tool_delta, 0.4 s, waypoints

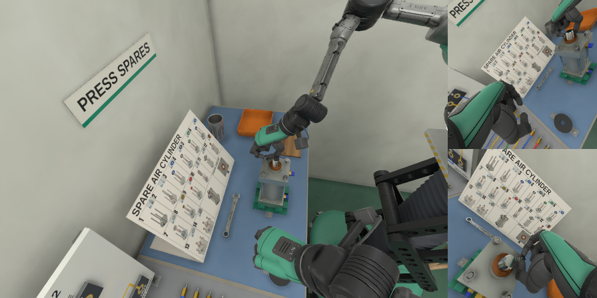R 83 550 444, 1 100 -1, -97 2 23, 1, tips 17 35 106, 19 58 108, 7 44 63, -10 41 57, -22 41 52. L 63 495 132, -1 100 1, 76 1 -65, 8, tips 18 -31 107, 18 -63 108, 6 -44 74, -10 -40 66, -22 -39 59. Base. Camera 729, -7 74 67, 100 10 0

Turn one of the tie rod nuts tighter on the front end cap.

R499500500500500500500t500499500i501501500m500499500r500500500l501499500 L500500500500500500501t501501500i500499500m500500500r500500500l500500500 B500500500
